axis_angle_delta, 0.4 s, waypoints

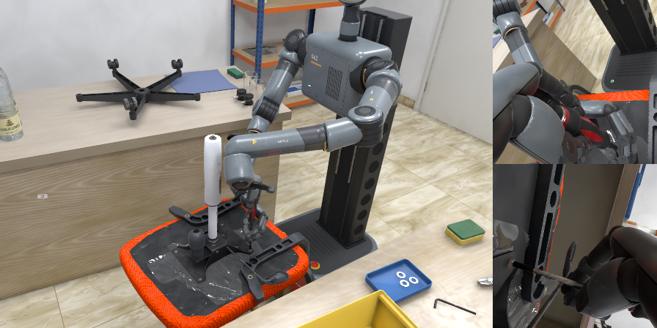R 568 223 693, 68 52 -51, -61 79 0, 0, tips 15 42 123, 24 51 125, 6 50 125, -12 46 120. L 562 219 825, -2 -4 -100, 72 70 -4, 20, tips 17 -29 123, 25 -67 125, 6 -63 123, -14 -43 57. Camera 1092 1025 1584, -45 -71 -54, -86 52 3

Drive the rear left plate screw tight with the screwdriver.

right position: 0.0 -0.1 0.0; thumb: 0.1 0.3 -0.1; index: 0.0 -0.4 -0.1; middle: 0.0 -0.1 0.0; ring: 0.0 0.0 0.0
left position: 0.4 0.5 -0.1; rotation: -0.05 0.10 -0.99 14.2; gripper: 0.6; thumb: -0.1 -0.1 0.0; index: 0.0 0.1 0.0; middle: 0.0 0.1 0.0; ring: 0.0 0.1 0.0
